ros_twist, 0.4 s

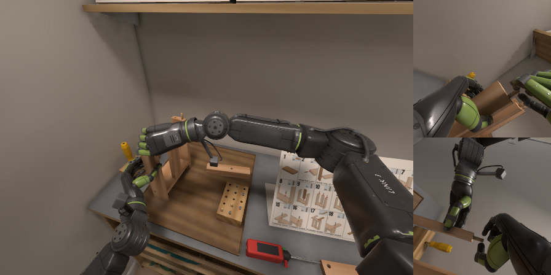R 524 66 309, 72 54 -42, -57 82 8, 8, tips 17 31 106, 18 64 108, 6 43 74, -10 40 65, -22 40 58. L 524 80 226, 79 -61 0, -61 -79 0, 53, tips 15 -13 124, 22 -81 125, 4 -81 125, -12 -82 122, -27 -76 109. Base. Head -13 38. Camera 107 -19 632, 77 -17 -61, -22 -98 0

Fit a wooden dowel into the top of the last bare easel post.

right_twist: {linear: {x: -0.032, y: -0.026, z: 0.056}, angular: {x: 0.00, y: 0.00, z: 0.00}}
right_gripper: {position: 0.008}
right_thumb: {thumb_x: 0.002, thumb_y: -0.003, thumb_z: 0.000}
right_index: {index_x: 0.000, index_y: 0.000, index_z: 0.000}
right_middle: {middle_x: 0.000, middle_y: 0.000, middle_z: 0.000}
right_ring: {ring_x: 0.000, ring_y: 0.000, ring_z: 0.000}
right_little: {little_x: -0.002, little_y: -0.003, little_z: 0.001}
left_twist: {linear: {x: 0.000, y: 0.000, z: 0.000}, angular: {x: 0.00, y: 0.00, z: 0.00}}
left_gripper: {position: 0.039}
left_thumb: {thumb_x: 0.000, thumb_y: 0.000, thumb_z: 0.000}
left_index: {index_x: 0.000, index_y: 0.000, index_z: 0.000}
left_middle: {middle_x: 0.000, middle_y: 0.000, middle_z: 0.000}
left_ring: {ring_x: 0.000, ring_y: 0.000, ring_z: 0.000}
left_little: {little_x: 0.000, little_y: 0.000, little_z: 0.000}
cmd_vel: {linear: {x: 0.000, y: 0.000}, angular: {z: 0.000}}
head: {pan: 0.00, tilt: 0.00}
